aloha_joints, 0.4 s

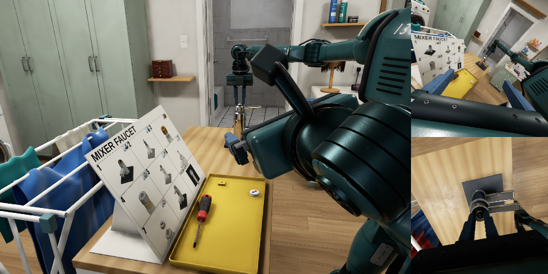R joints 71 62 -64 53 -102 92 78, 497 -566 197, -1 1 -100, -100 -3 1, 20. L joints -2 39 39 122 -59 89 -22, 339 283 382, 34 -92 -19, -86 -39 33, 110. Torso joints 490. Base. Camera 332 667 508, 24 -90 -36, -97 -24 -3
[-0.038, 0.684, 0.689, 2.136, -1.033, 1.552, -0.381, 1.00, 1.241, 1.074, -1.121, 0.923, -1.777, 1.612, 1.355, 0.18, 0.490, 0.000, 0.000, 0.000]

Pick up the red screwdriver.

[0.029, 0.702, 0.485, 2.130, -1.155, 1.499, -0.454, 0.76, 1.248, 1.157, -1.094, 1.142, -1.750, 1.617, 1.288, 0.24, 0.490, 0.000, 0.000, 0.000]
